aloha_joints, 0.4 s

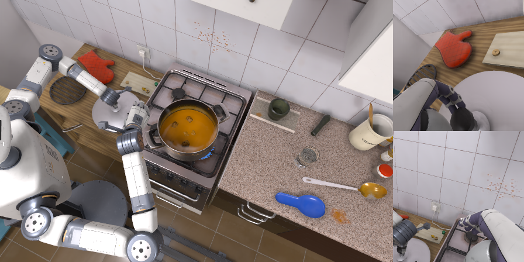R joints 94 41 -73 117 89 -48 49, 459 37 433, -14 53 -84, 75 61 26, 96, tips 15 -12 123, 21 106 124, 4 106 125, -13 107 122, -28 104 102. L joints 76 62 -102 116 57 -105 155, 418 377 92, -1 0 -100, 11 -99 0, 34, tips 16 -22 124, 24 -71 125, 6 -71 125, -10 -43 56, -22 -42 51. Torso joints 664. Base. Camera 427 -516 1326, 24 38 -89, 89 -46 5
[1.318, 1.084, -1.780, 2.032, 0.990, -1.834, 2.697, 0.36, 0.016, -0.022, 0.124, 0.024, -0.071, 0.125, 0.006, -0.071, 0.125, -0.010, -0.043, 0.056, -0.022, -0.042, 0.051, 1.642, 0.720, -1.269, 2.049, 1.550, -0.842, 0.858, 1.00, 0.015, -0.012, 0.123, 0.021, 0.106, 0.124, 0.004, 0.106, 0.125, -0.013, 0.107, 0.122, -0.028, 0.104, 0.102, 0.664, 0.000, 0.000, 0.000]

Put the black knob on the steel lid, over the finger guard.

[1.302, 1.080, -1.785, 2.022, 0.972, -1.814, 2.705, 0.21, 0.019, -0.056, 0.112, 0.021, -0.051, 0.119, 0.006, -0.054, 0.119, -0.010, -0.043, 0.056, -0.021, -0.041, 0.052, 1.642, 0.719, -1.270, 2.048, 1.550, -0.842, 0.858, 1.00, 0.015, -0.012, 0.123, 0.021, 0.106, 0.124, 0.004, 0.106, 0.125, -0.013, 0.107, 0.122, -0.028, 0.104, 0.102, 0.664, 0.000, 0.000, 0.000]
